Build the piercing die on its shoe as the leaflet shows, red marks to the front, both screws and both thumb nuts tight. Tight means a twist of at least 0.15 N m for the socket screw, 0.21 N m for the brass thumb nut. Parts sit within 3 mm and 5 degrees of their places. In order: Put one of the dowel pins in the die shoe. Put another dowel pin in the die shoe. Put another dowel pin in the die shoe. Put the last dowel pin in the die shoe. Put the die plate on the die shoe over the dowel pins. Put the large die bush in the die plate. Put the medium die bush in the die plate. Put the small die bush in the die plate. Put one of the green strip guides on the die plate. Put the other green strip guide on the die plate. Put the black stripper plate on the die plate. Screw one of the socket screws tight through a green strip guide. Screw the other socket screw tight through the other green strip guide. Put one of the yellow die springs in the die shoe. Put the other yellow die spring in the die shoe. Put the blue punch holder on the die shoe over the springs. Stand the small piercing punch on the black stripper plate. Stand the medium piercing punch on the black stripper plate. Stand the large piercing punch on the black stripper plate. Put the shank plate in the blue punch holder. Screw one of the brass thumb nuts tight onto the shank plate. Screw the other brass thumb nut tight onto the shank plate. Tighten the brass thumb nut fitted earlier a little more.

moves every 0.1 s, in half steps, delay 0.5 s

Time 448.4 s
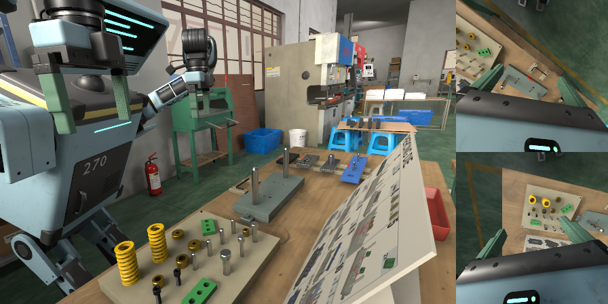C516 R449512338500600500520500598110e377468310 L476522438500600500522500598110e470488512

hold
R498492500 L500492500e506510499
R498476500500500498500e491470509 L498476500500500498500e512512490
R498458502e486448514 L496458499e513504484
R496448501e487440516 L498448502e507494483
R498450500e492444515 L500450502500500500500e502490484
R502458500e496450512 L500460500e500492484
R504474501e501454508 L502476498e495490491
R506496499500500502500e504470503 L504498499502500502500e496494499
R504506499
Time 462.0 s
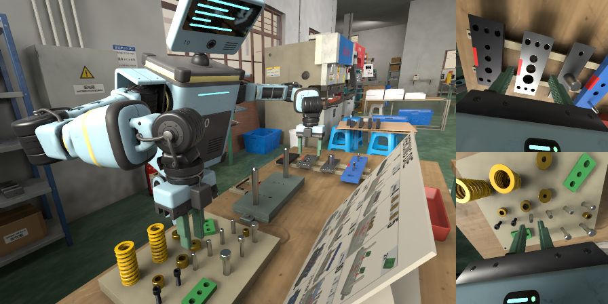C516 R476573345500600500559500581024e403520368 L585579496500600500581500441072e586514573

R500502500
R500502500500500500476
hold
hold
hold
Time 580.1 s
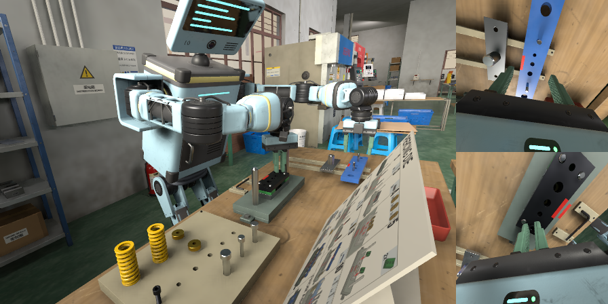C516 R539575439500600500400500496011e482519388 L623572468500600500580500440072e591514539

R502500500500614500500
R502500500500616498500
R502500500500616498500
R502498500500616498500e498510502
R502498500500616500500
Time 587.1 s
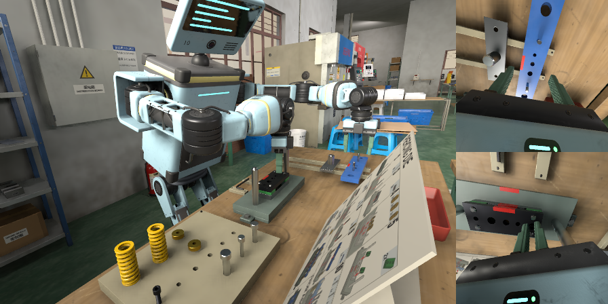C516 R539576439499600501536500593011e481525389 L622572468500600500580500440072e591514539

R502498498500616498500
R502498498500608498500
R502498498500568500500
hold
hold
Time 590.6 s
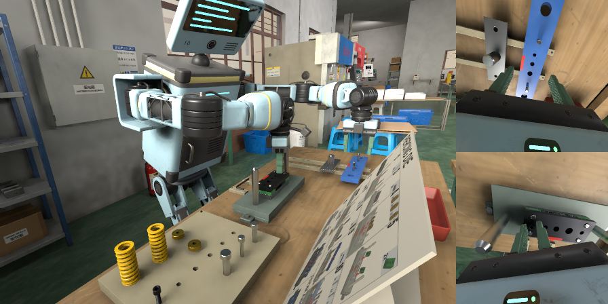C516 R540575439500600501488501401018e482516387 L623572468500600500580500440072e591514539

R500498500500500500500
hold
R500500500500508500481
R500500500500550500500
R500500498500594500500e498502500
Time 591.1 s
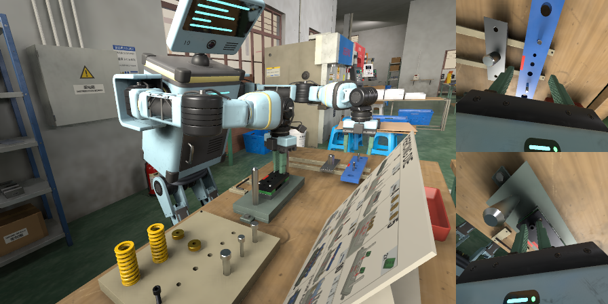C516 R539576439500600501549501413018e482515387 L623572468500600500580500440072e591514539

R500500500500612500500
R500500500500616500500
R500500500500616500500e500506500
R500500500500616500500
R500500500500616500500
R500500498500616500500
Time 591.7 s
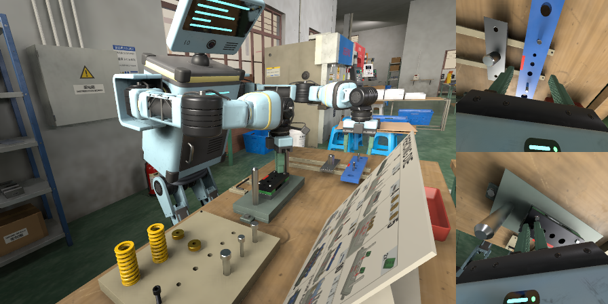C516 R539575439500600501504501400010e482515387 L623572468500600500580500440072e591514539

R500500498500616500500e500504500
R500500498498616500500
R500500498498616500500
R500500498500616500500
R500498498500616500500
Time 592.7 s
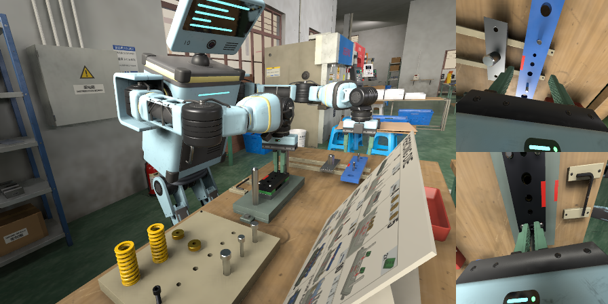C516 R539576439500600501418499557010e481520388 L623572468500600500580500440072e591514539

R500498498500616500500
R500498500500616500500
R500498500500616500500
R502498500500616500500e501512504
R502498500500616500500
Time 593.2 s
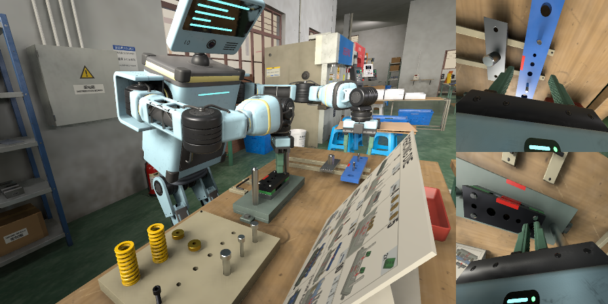C516 R539576439500600501515499599010e481524388 L623572468500600500580500440072e591514539

R502498498500616500500
R502498498500616500500
R502498500500610500500e499514504
R502498500500568500500
R502498500500522500500
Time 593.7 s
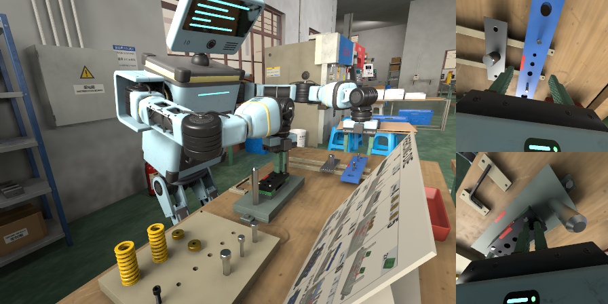C516 R539576439500600501595500531010e481528389 L622572468500600501580500440072e591514539

hold
hold
R502498500500452500514
R502498500500404500509
R500498500500386500500
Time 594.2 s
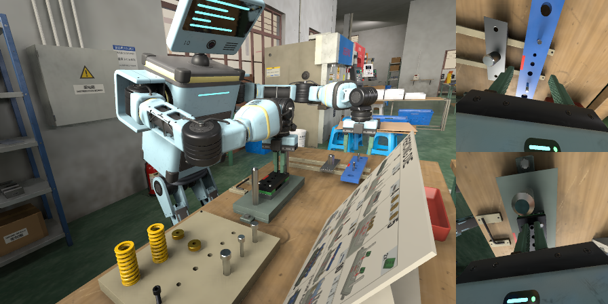C516 R539576439500600501586501448010e480532390 L622572468500600500580500440072e591514539

R498500498500386500500e501476494
R500500500500386500500
R500500500500388500500
R500502500500388500500
R500500500500386500500e503480494
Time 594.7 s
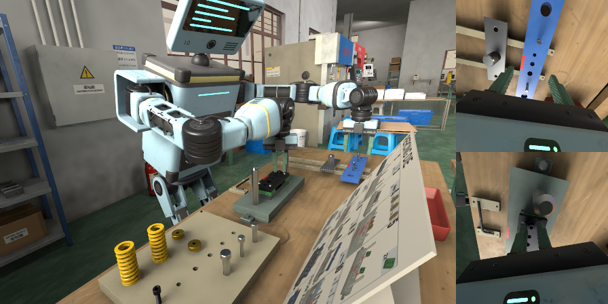C516 R540575439500600501600500492019e481531390 L623572468500600500580500440072e591514539

R500500500500386500500
R500498500500388500500
R500498500500388500500
R500500500500388500500e502484498
R500500500500388500500
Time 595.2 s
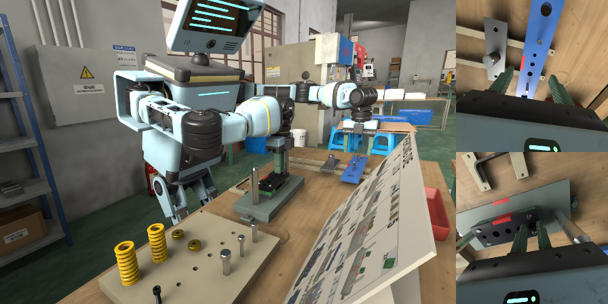C516 R540576439500600501554499584019e481526389 L623572468500600501580500440072e591514539

R500500500500386500500
R500500500500386500500
R500500500500388500500e502484500
R500500500500388500500
R500500500500386500500
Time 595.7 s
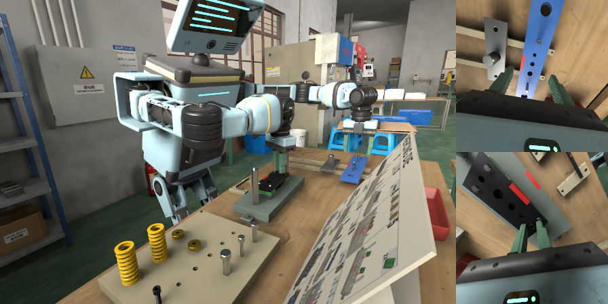C516 R540575439500600501452499588019e481522388 L623572468500600500580500440072e591514539

R500500500500386500500
R500498500500396500500e500488498
R500500500500436500500
R500500500500478500500
R500500500
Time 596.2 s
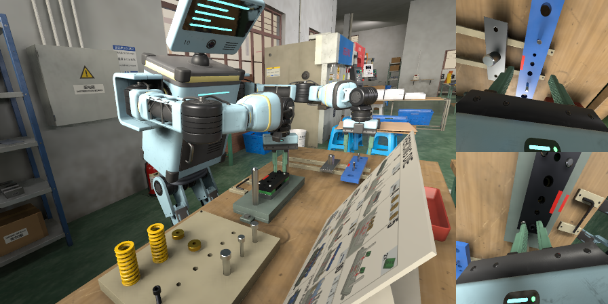C516 R540575439500600501400500498019e481518388 L623572468500600500580500440072e591513539

hold
R500500500500508500481
R500500500500546500500
R500500500498586500500
R500500500498604500500
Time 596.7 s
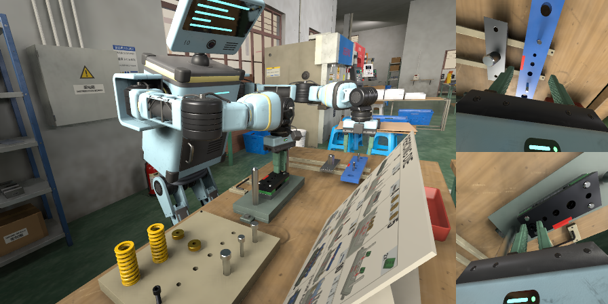C516 R540575439500600501419500441019e482517388 L622572468500600500580500440072e591514539

R500500500500606498500e500504500
R500500500500606498500
R502500500500608500500
R502500500500608500500
R502500500500606500500e500508502
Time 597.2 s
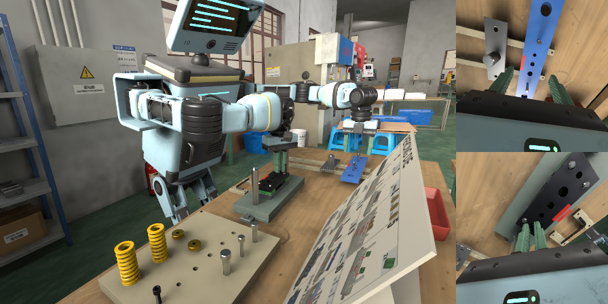C516 R539575439500600500402500481010e482518388 L622572468500600500580500440072e591514539

R502500500500606500500
R502500500500608500500
R502500500500608500500
R502498500500608498500e500508502
R502498500498608498500
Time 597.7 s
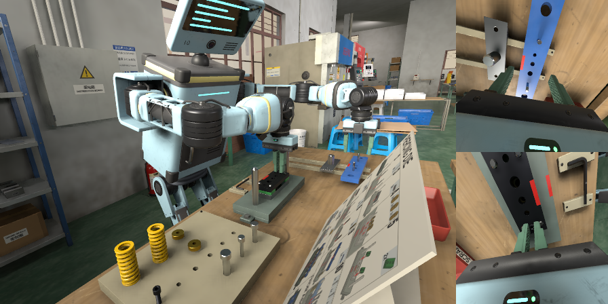C516 R539576439499600501433499574010e481521388 L622572468500600500580500440072e591514539

R502498498500606500500
R502498498500606500500
R502498498500608500500e500510502
R502498498498608500500
R502498498498610500500
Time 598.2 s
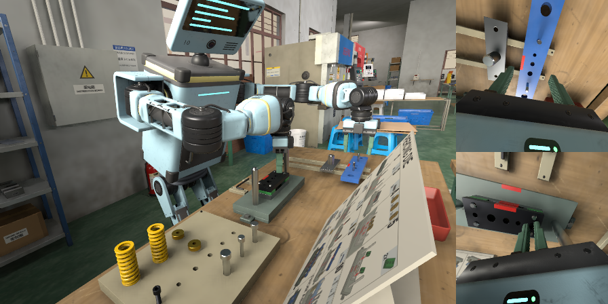C516 R539576439499600501529499596010e481524388 L622572468500600500580500440072e591514539

R502498500500610498500
R502498500500604498500
R501498504500580498500e499508504
R503498507500552498500
R503498507502532498500
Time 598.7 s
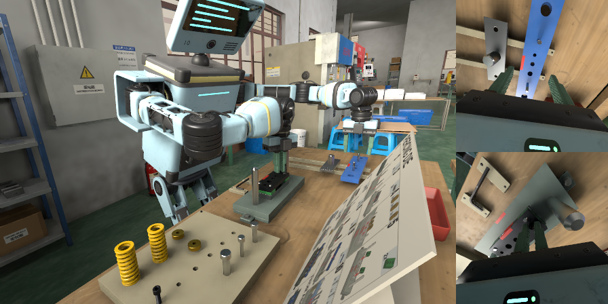C516 R539576439499600501596501527011e481527389 L623572468500600500580500440072e591514539

R503498505502520498500
R503498505502510498500
hold
hold
R500500500500500500500
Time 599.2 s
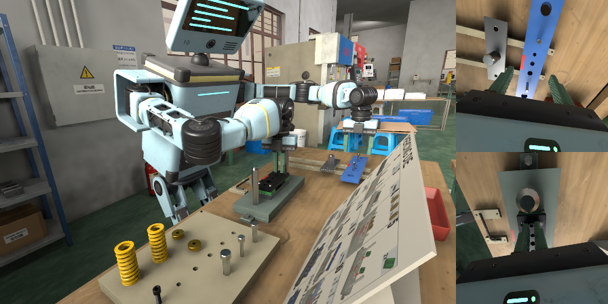C516 R539576438499600500589501454010e480531390 L622572468500600500580500440072e591513539

hold
hold
hold
R502500500500500500515
R502500500500500500512
hold
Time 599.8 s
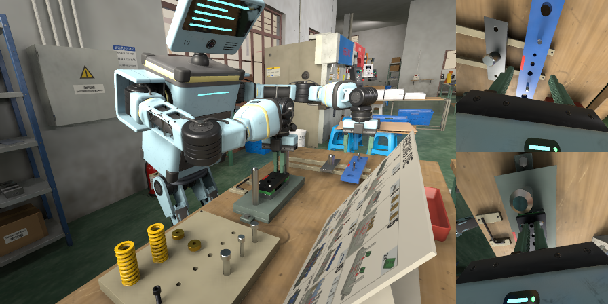C516 R539576438499600501585501448010e480532390 L622572468500600500580500440072e591514539

hold
hold
hold
R500480502
R498458500502500498504
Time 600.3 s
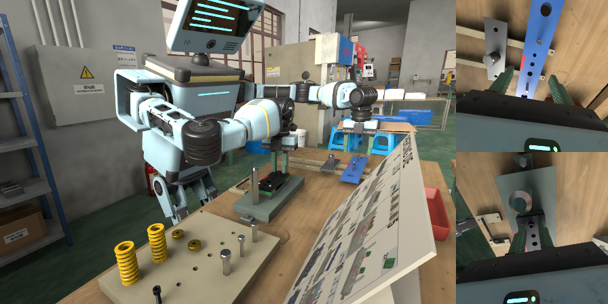C516 R539576438499600501585501448022e480532390 L623572468500600500580500440072e591514539

R487438482500498498500e491456476
R472432459500494500500e476432458
R458438439500490502500e455426447
R450452428500488502500e437442444
R445466421500488500500e425448446
R443476419500488500500e418462452
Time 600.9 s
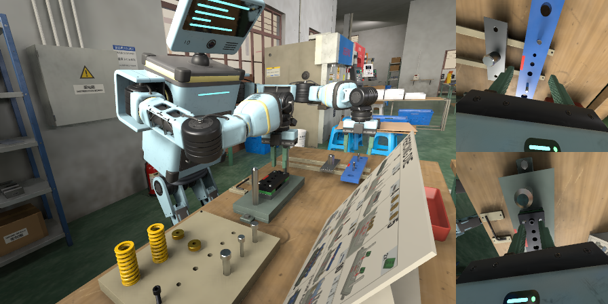C516 R539570438500600502586501448026e480530390 L623572468500600500580500440072e591514539

R442482417500488502500e417482459
R442488417500486502500e416494465
R442492417500486502500e412498469
R442494415500486500500e416498478
R444498415500486500500e417498484
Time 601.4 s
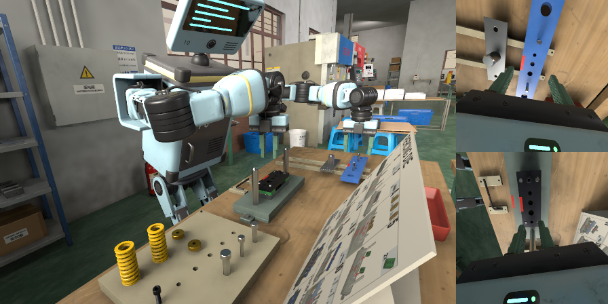C516 R526556419500600501590500457026e467513376 L623572468500600500580500440072e591514539

R442500417500488502500
R442500417500488502500
R444500415500486500500
R444500415500486500500
R442502417500488502500
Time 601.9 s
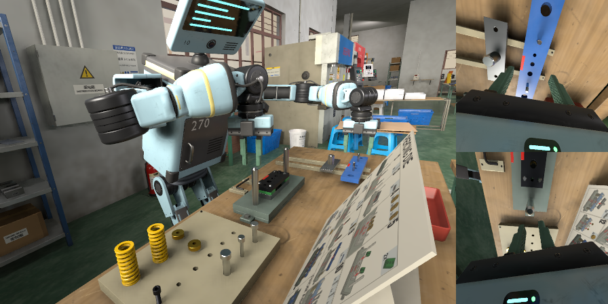C516 R510553396500600501595500469026e442510367 L623572468500600500580500440072e591514539

R442504417500488500500
R444506415500486500500
R444508415498486500500e450494509
R444512417498486500500e454492509
R444514417500486500500
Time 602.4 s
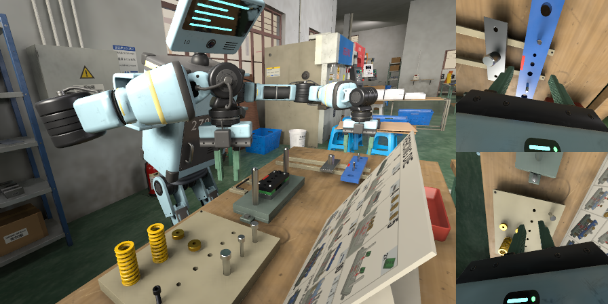C516 R494553372500600501598501482026e420511365 L622572468500600500580500440072e591513539

R444518417500488500500
R445526419498488500500
R449536424498488500500
R459550435500490500500
R469560451500492502500
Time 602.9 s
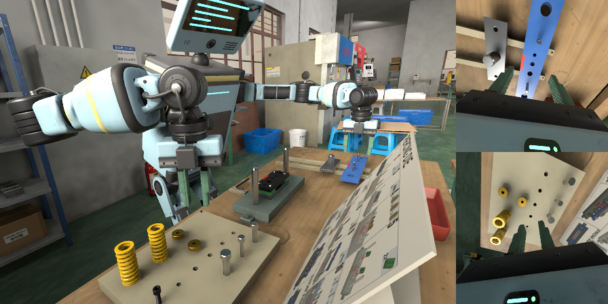C516 R478556349500600501600500495026e405510367 L622572468500600500580500440072e591513539

R484554473
R495540493
R500524500
R500512500
hold
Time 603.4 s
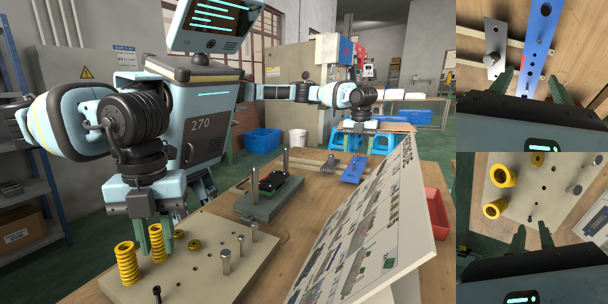C516 R464566328500600501600500505026e399512369 L622572468500600500580500440072e591513539

hold
hold
hold
hold
R500516500
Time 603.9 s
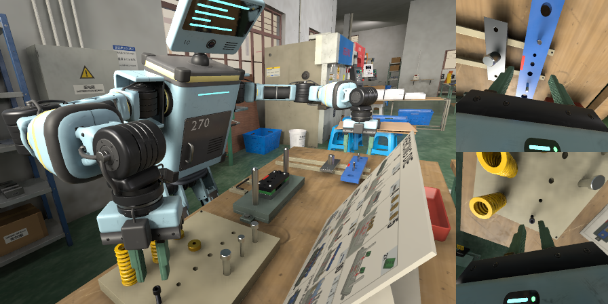C516 R463574326499600500600501506026e399515369 L623572468500600500580500440072e591513539

R500530500
R500534500500500498500
R500528500
R500516500
R502508502
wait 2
R500500500500500500474
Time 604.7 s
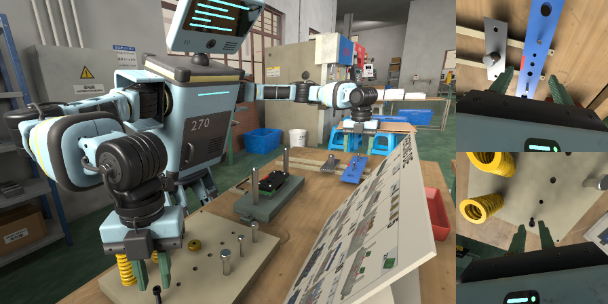C516 R463579326499600500600501506026e399516369 L623572468500600500580500440072e591513539

hold
hold
hold
hold
hold
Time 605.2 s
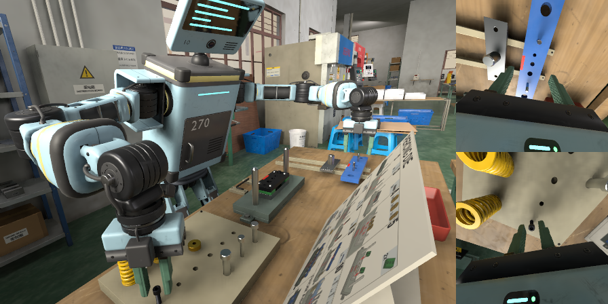C516 R463581327500600500600500506026e399517369 L623572468500600500580500440072e591513539

R500480500
R500456500
R500436502500498500500
R503424507500490500500
R510412518500470502500
R520408531500448502500
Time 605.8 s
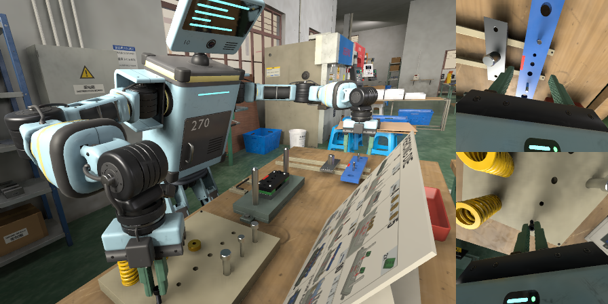C516 R463581327500600500600500506011e399517369 L623572468500600500580500440072e591513539

R531418547500424500500e511476496
R540434558500406500500e515478494
R541450563500398502500
R541464565502396502500
R543472563502396502500
